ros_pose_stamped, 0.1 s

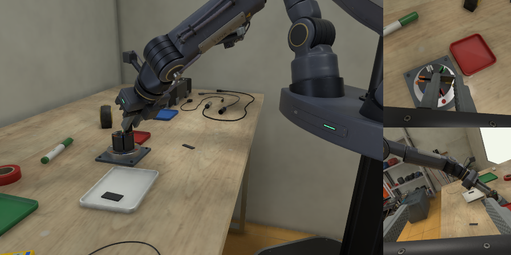R 325 -310 281, 57 82 -7, 77 -56 -30, 110. L 649 -92 86, 28 -58 -76, -90 -44 1, 19. Camera 712 614 319, -28 -90 -33, -95 30 1
right_pose: {position: {x: 0.3246, y: -0.3097, z: 0.2813}, orientation: {x: -0.692, y: -0.238, z: -0.551, w: 0.403}}
right_gripper: {position: 0.1100}
left_pose: {position: {x: 0.6485, y: -0.0924, z: 0.0861}, orientation: {x: 0.797, y: -0.496, z: 0.291, w: 0.185}}
left_gripper: {position: 0.0188}

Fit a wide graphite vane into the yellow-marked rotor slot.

right_pose: {position: {x: 0.3245, y: -0.3097, z: 0.2813}, orientation: {x: -0.692, y: -0.238, z: -0.551, w: 0.402}}
left_pose: {position: {x: 0.6491, y: -0.0911, z: 0.0821}, orientation: {x: 0.797, y: -0.496, z: 0.290, w: 0.185}}
left_gripper: {position: 0.0131}
